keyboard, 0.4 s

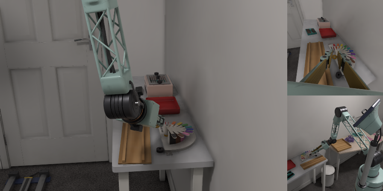R 37 542 1167, 32 53 79, 93 0 -38, 21. Base. Camera 649, -1 35 94, 100 2 0

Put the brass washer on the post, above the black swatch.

> d36 f1 w45 i2 l1 x5
